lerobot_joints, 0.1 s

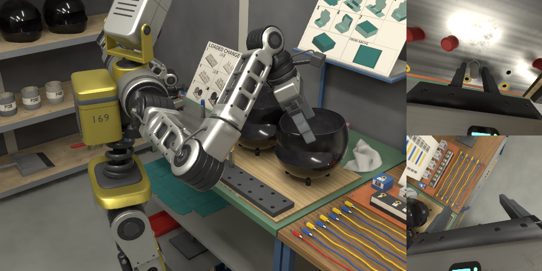R joints 162 89 -114 113 -95 115 -134, 338 -475 486, 43 -25 -87, -50 -86 0, 110. L joints 60 90 -99 98 84 -51 27, 289 502 47, 0 0 -100, 30 -95 0, 36. Torso joints 476. Base. Camera -184 -1278 954, 29 84 -47, 94 -33 -2
{"right_j1.pos": 161.8, "right_j2.pos": 89.5, "right_j3.pos": -114.2, "right_j4.pos": 113.1, "right_j5.pos": -95.4, "right_j6.pos": 114.8, "right_j7.pos": -133.6, "right_grip.pos": 100, "left_j1.pos": 60.3, "left_j2.pos": 90.3, "left_j3.pos": -99.3, "left_j4.pos": 97.9, "left_j5.pos": 83.6, "left_j6.pos": -51.1, "left_j7.pos": 27.2, "left_grip.pos": 33, "t1.pos": 475.6, "forward.pos": 0.0, "left.pos": 0.0, "turn_left.pos": 0.0}

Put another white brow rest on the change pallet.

{"right_j1.pos": 161.7, "right_j2.pos": 89.5, "right_j3.pos": -114.2, "right_j4.pos": 113.1, "right_j5.pos": -95.5, "right_j6.pos": 114.8, "right_j7.pos": -133.6, "right_grip.pos": 100, "left_j1.pos": 62.2, "left_j2.pos": 94.8, "left_j3.pos": -96.1, "left_j4.pos": 103.7, "left_j5.pos": 83.4, "left_j6.pos": -56.5, "left_j7.pos": 28.1, "left_grip.pos": 33, "t1.pos": 475.7, "forward.pos": 0.0, "left.pos": 0.0, "turn_left.pos": 0.0}
